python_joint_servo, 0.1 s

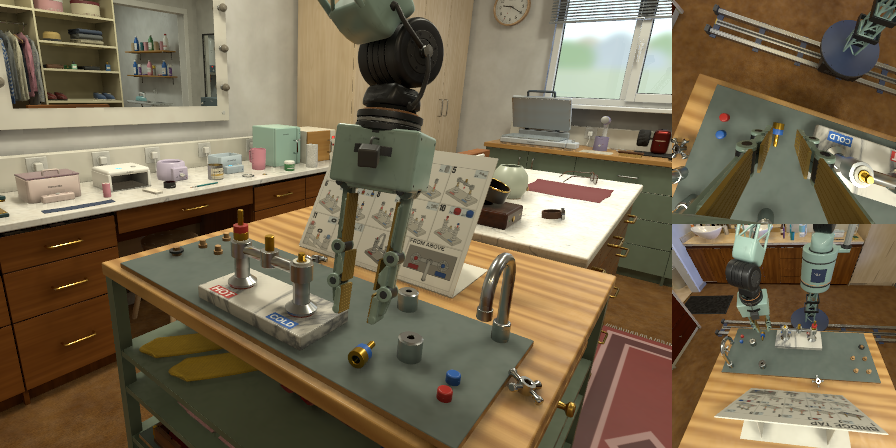R joints 23 54 83 -7 54 152, 794 -361 966, -20 -2 -98, -17 99 2, 42. Torso joints 233. Camera 323 -681 1257, 75 59 -30, 63 -78 4
arm.servo_j([0.403, 0.938, 1.450, -0.118, 0.939, 2.644])
arm.gripper.move(0.042)
torso.move(0.233)

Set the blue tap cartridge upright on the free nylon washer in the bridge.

arm.servo_j([0.409, 0.963, 1.453, -0.138, 0.906, 2.695])
